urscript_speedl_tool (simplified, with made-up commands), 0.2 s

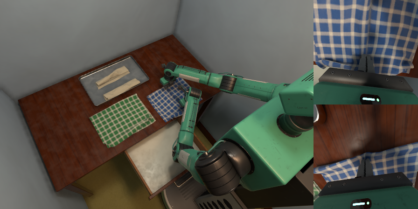R 176 1181 810, 0 100 0, 83 0 56, 3. L 288 1177 667, -11 98 17, 83 0 56, 2. Base. Camera 1996, 8 87 49, 100 -9 0

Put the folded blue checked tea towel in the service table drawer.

right: speedl(in_tool([0.037, 0.000, -0.007, 0.00, 0.04, 0.00]), a=5)
right: rq_move(242)
left: speedl(in_tool([0.034, -0.003, 0.005, 0.00, 0.00, 0.00]), a=5)
left: rq_move(242)
set_base([0.000, 0.000, 0.00])
